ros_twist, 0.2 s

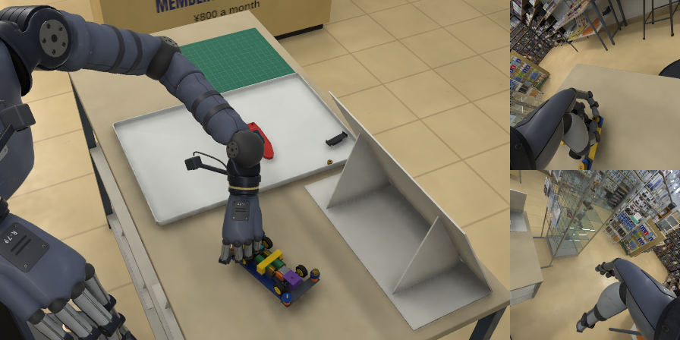R 472 -189 468, 0 0 -100, 100 0 0, 96, tips 15 -12 123, 21 106 124, 4 106 125, -13 107 122, -28 104 102. L 433 247 34, 0 0 -100, -35 94 0, 0, tips 13 -36 106, 25 -57 108, 7 -44 74, -10 -41 65, -22 -40 59. Base. Camera 789 -417 1010, -30 65 -70, 91 42 0

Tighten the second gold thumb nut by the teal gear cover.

right_twist: {linear: {x: 0.000, y: 0.000, z: 0.000}, angular: {x: 0.00, y: 0.00, z: 0.00}}
right_gripper: {position: 0.096}
right_thumb: {thumb_x: 0.000, thumb_y: 0.000, thumb_z: 0.000}
right_index: {index_x: 0.000, index_y: 0.000, index_z: 0.000}
right_middle: {middle_x: 0.000, middle_y: 0.000, middle_z: 0.000}
right_ring: {ring_x: 0.000, ring_y: 0.000, ring_z: 0.000}
right_little: {little_x: 0.000, little_y: 0.000, little_z: 0.000}
left_twist: {linear: {x: 0.000, y: 0.000, z: 0.000}, angular: {x: 0.00, y: 0.00, z: 0.00}}
left_gripper: {position: 0.000}
left_thumb: {thumb_x: -0.025, thumb_y: 0.039, thumb_z: 0.020}
left_index: {index_x: 0.026, index_y: -0.032, index_z: 0.018}
left_middle: {middle_x: 0.000, middle_y: 0.000, middle_z: 0.000}
left_ring: {ring_x: 0.000, ring_y: 0.000, ring_z: 0.000}
left_little: {little_x: 0.000, little_y: 0.000, little_z: 0.000}
cmd_vel: {linear: {x: 0.000, y: 0.000}, angular: {z: 0.00}}
